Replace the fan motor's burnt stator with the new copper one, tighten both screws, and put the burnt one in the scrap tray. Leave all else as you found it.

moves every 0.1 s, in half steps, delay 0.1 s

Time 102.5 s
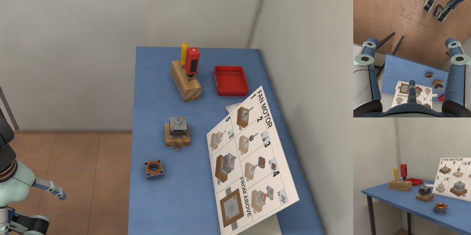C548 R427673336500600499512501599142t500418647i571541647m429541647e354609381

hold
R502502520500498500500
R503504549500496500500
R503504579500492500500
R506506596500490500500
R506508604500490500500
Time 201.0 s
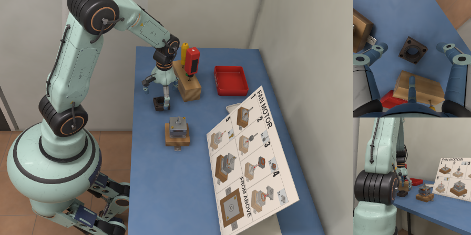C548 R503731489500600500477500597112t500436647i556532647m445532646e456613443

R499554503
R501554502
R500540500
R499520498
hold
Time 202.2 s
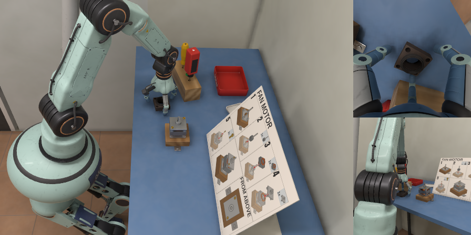C548 R502743489500600500477500597090t500448647i547527647m454527646e462616448

Rt500503500i490494500m510494500
Rt500505500i490494500m510494500
Rt500511500i490495500m509495500
Rt500512500i500501500m500499500
Rt500512500m499501500
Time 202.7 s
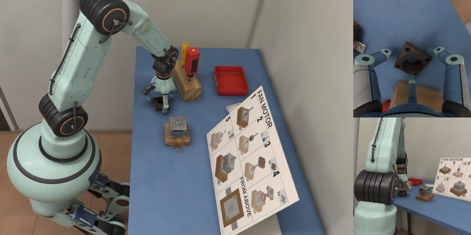C548 R502743489500600500477500597069t500456647i537521647m465520647e462616448

Rt500500499i494497499m506497499
Rt500502499i486492497m514493497
Rt500508497i479488494m521488494
Rt500511497i478488493m521488493
Ri478490493m521490493
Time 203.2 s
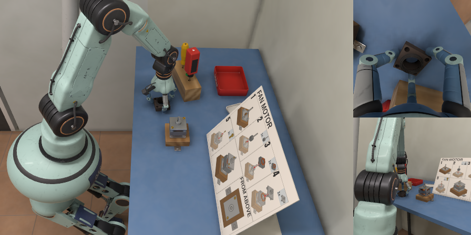C548 R502743489500600500477500597062t500462646i536518646m466517646e462616448

R500492500m521491493
R500482500i478491494
R500466500
R500456500i478492494
R500468500
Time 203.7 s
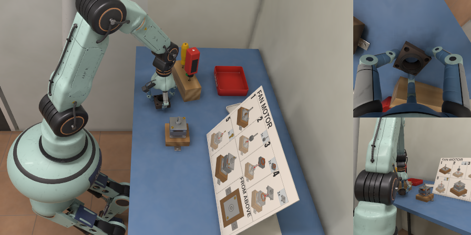C548 R502737489500600500477500597061t500462646i536518646m466517646e459614445

R500486500
hold
hold
R522480490500506500500m521493494
R549462477502512499500
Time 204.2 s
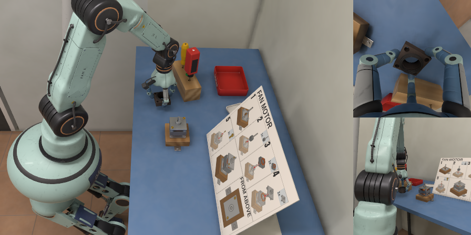C548 R504734488500600500478500598061t500462646i536518646m466517646e458614444

R575462469502516499500
R594470467499518498500
R604478473499520498500
R609482482499522498500
R609484498501520497500
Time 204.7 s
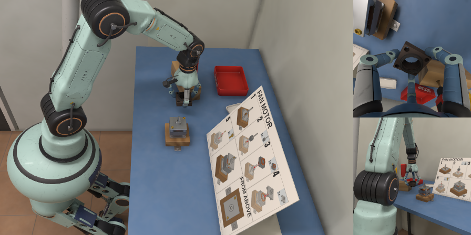C548 R529726481500600501496499600061t500462646i536518646m466517646e466617444

R608488512501520497500
R605490528499520498500
R599492545501520497500
R588494563501520497500m522493493
R580494577501520497500
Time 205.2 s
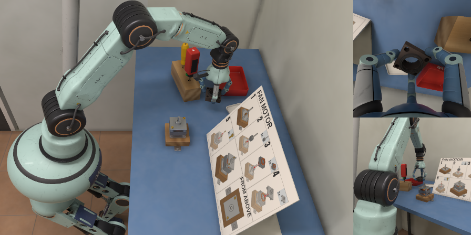C548 R558723490501600501515499599061t500462646i536518646m466517646e484632453

R568496588501520497500
R557496596501520497500
R544496602502520496500
R533496603503520498500
R522496591502518499500
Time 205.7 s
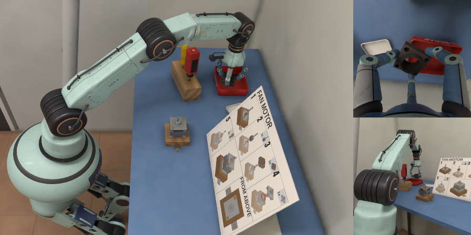C548 R573723516502600501534498594061t500462646i536518646m466517646e497656470

R514498577501514497500i477493493m522493493
R506496547502508496500
R503496517
hold
hold
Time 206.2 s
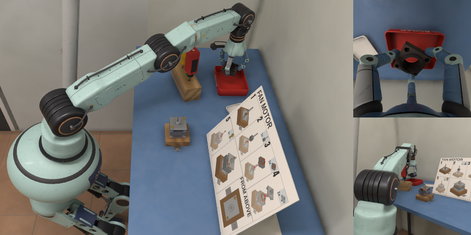C548 R575723526503600502541497591061t500462646i536518646m466518646e500673479

R501522502
R501552502
R503570501
R503574501
R503556501
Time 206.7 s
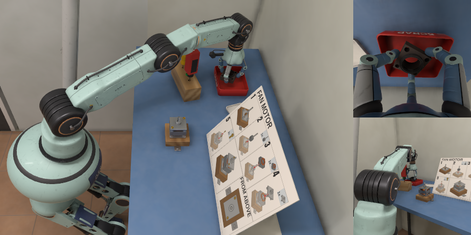C548 R575737527503600502540497591061t500463646i536518646m466518646e501672479

R500530500
R500508500m523494493
R500500500
hold
hold
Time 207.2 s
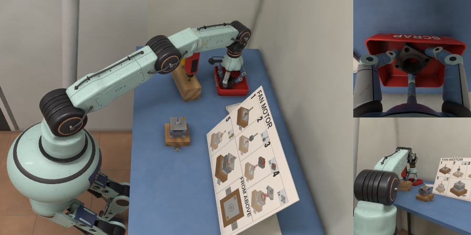C548 R575741527503600502540497591061t500463645i536519646m466518646e501673479

Rt500506499i483494496m517494496
Rt500502500i494498499m506498499
Rt500499500i501500500m499500500
Rt500497500i503502500m498502500
Rt500495500i504502500m496502500
R500498500t500491501i506505500m493505500
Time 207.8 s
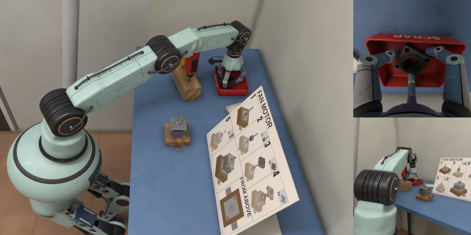C548 R575741527503600502540497591068t500460646i539520646m463519647e501673479

Ri504504500m494505500
Ri502503500m497504500
Ri500501500
R500486500
R499458498
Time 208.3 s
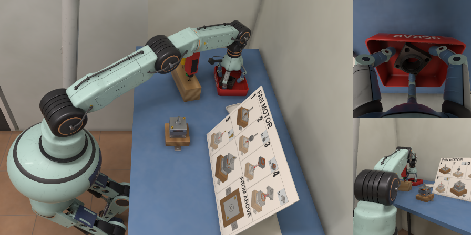C548 R575740527503600502540497591080t500453647i542524647m458524647e501673478

R497432499
R497414499
R487408493
R472414484
R464422477
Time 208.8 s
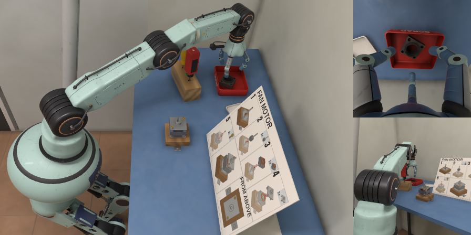C548 R572718525504600502540497591080t500453647i542524647m458524647e498663477

R463438475
R471460482
R485484490
hold
hold
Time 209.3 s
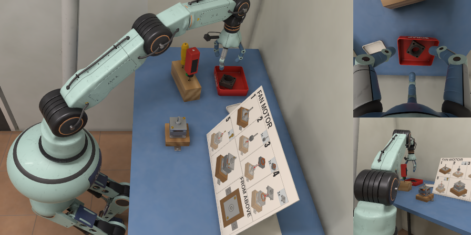C548 R566709521503600502540497591080t500453647i542524647m458524647e492650472

hold
hold
hold
hold
hold
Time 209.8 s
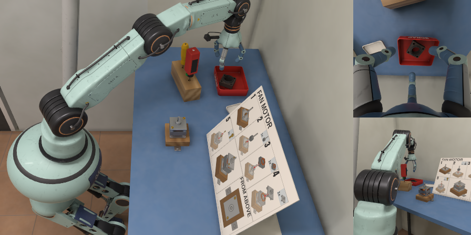C548 R566709521503600502540497591080t500453647i542524647m458524647e492650472

hold
hold
hold
hold
hold
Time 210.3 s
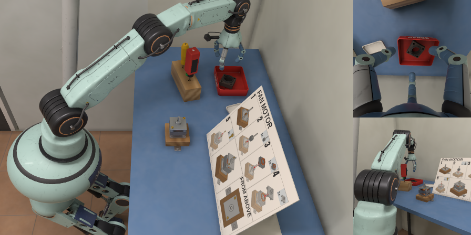C548 R566709521503600502540497591080t500453647i542524647m458524647e492650472

done
